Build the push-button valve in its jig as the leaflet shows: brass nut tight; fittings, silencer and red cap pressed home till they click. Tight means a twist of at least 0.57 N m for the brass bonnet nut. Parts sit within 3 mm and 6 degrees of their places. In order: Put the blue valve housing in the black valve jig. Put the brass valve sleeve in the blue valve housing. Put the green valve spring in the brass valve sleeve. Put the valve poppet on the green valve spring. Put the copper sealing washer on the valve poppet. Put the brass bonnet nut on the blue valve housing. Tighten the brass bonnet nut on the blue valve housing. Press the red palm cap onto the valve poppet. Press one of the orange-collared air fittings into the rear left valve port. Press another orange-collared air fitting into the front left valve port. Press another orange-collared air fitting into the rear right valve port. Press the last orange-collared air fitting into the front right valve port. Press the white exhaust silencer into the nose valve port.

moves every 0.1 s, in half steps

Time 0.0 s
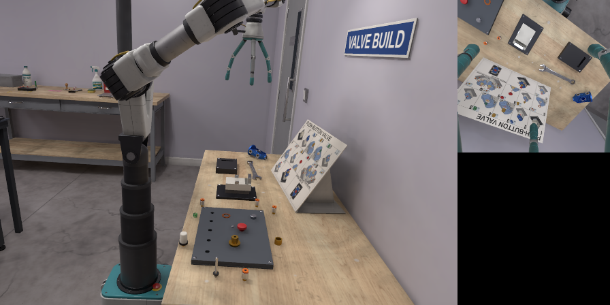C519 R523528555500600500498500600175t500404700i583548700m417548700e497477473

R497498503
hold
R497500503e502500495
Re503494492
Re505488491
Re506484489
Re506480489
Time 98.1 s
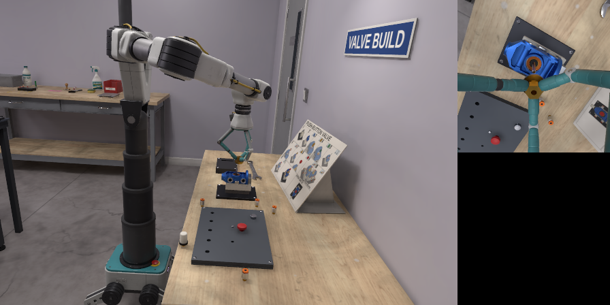C519 R518608536500600500600500496015t500486667i512507667m488507667e470509467

R497498503
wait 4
R498498501
hold
hold
R497500503
R494500507
R493500510
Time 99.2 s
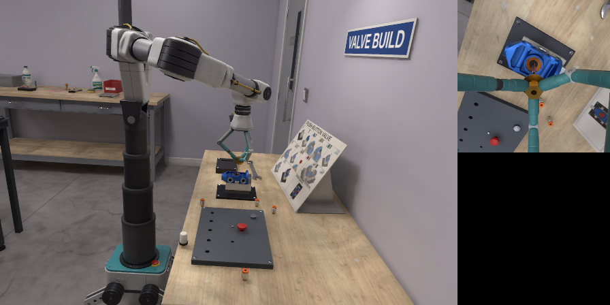C519 R518608536500600500600500496015t500486667i512507667m488507667e470509467

R492500512
R492500512
R490500513
R490500513
R490500513
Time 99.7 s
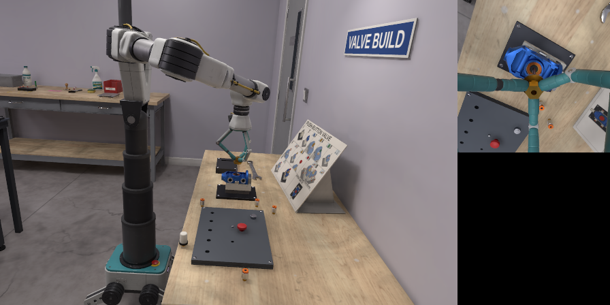C519 R517609538500600500600500496015t500486667i512507667m488507667e470510468

R494502511
R495506509
R498510505
R497512503
R496510502
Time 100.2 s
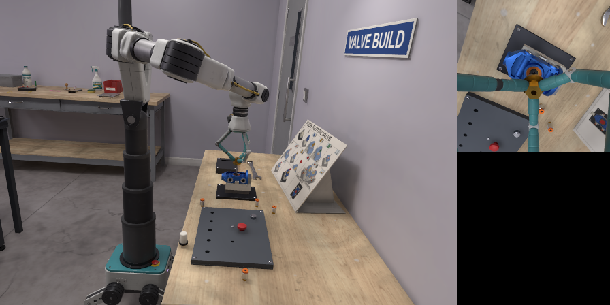C519 R517611540500600500600500496015t500486667i512507667m488507667e471511469

R496510502
R498508501
R499508503
R499508503
R499508503
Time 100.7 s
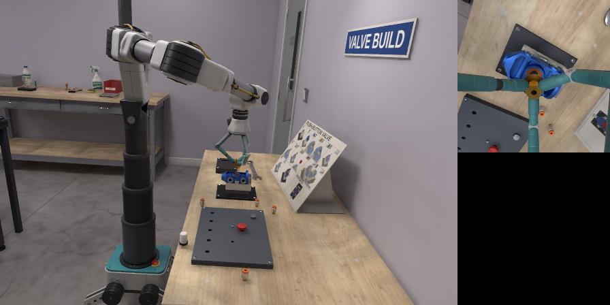C519 R516613540500600500600500496015t500486667i512507667m488507667e471512469

R496508502
R496508502
R496510502
R498510501
R498510501
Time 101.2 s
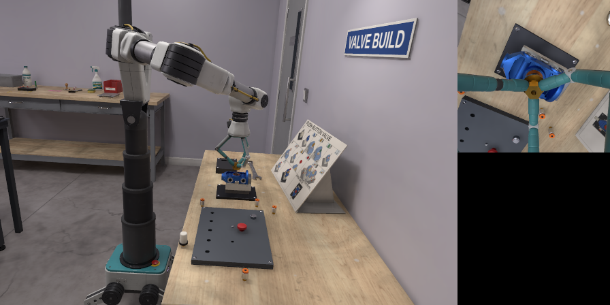C519 R516616540500600500600500496015t500486667i512507667m488507667e472513469

R498508501
R497508503
R497508503
R497510503
R499510503
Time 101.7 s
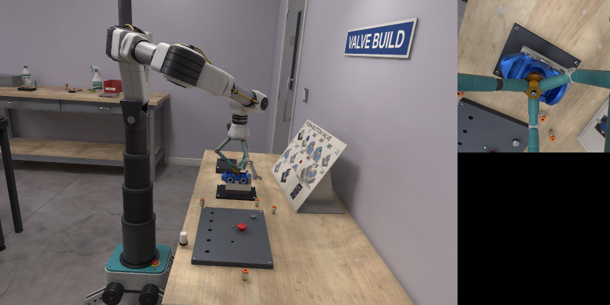C519 R516618539500600500600500496015t500486667i512507667m488507667e472514470

R499510503
R496510502
R496508502
R496506502
R499506503
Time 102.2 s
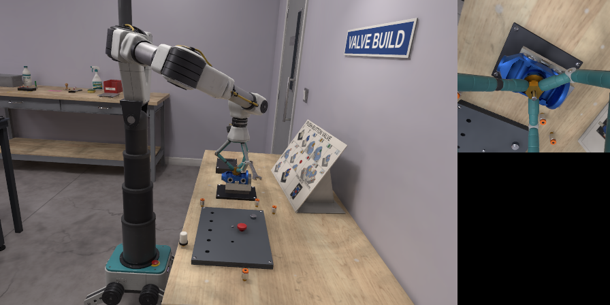C519 R516620539500600500600500496015t500486667i512507667m488507667e472515470

R499506503
hold
hold
R499496503
hold
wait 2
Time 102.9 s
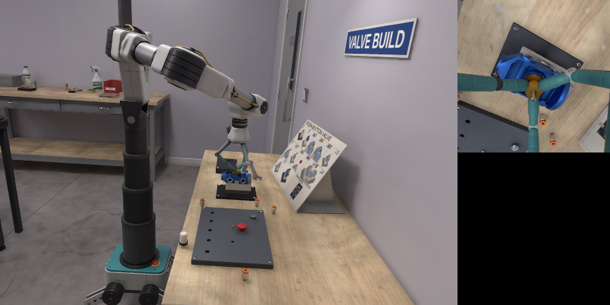C519 R516621539500600500600500496015t500486667i512507667m488506667e472515470

hold
hold
R497498503500546500500
R497498503500594500500
R496498502500630500500
R496498502500642500500
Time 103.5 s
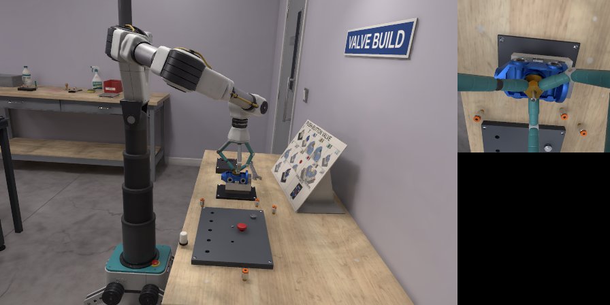C519 R516621539500600500586500449015t500486667i512507667m488507667e472517470

R496498502500648500500e495510498
R498498501500648500500
R498498501500650500500
R498498501500650500500
R498498501500650500500
